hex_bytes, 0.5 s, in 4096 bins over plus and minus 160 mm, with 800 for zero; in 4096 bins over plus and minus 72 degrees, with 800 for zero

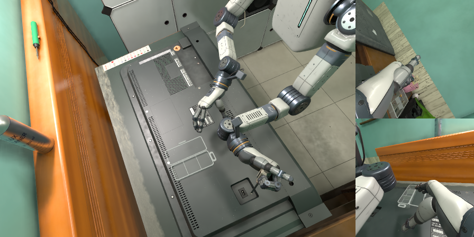R 26 738 301, 11 66 -75, -91 -23 -33, 96, tips 15 -12 123, 21 106 124, 4 106 125, -13 107 122, -28 104 102. L 141 613 41, -14 -10 -98, -99 -1 14, 0, tips 68 -94 80, 22 -45 71, 5 -45 72, -12 -42 70, -29 -45 72. Camera 917, -13 90 41, 99 15 0

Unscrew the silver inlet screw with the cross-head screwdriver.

8018008018008008000008008008008008008008008008008008008008008008008027E48098677FE815FFF8138107FF7FE7E88477FE7FC8528017F683C8007EE803
